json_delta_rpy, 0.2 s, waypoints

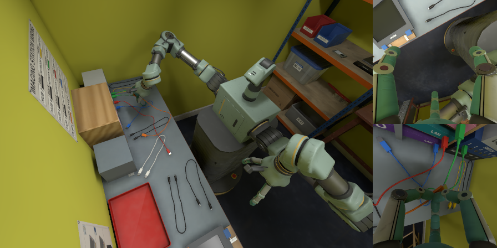R 471 -410 936, 28 -43 -86, -45 -85 28, 1, tips 0 -11 133, 3 2 131, -9 6 132. L 270 335 1126, 0 0 -100, 0 -100 0, 142, tips 0 82 147, 71 -41 147, -71 -41 147. Base. Camera 630 328 1714, -34 -45 -82, -86 49 9

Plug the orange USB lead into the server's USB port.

{"right": {"position": {"x": 3.8, "y": -98.7, "z": 16.2}, "rotation": {"roll": -0.2, "pitch": 0.7, "yaw": 20.6}, "grip": 0.00, "thumb": {"thumb_x": 0.0, "thumb_y": 4.4, "thumb_z": -3.3}, "index": {"index_x": -3.6, "index_y": -2.0, "index_z": -2.9}, "middle": {"middle_x": 5.3, "middle_y": -4.5, "middle_z": -4.3}}, "left": {"position": {"x": 0.0, "y": -0.1, "z": 0.0}, "rotation": {"roll": -0.3, "pitch": 0.2, "yaw": 0.0}}}
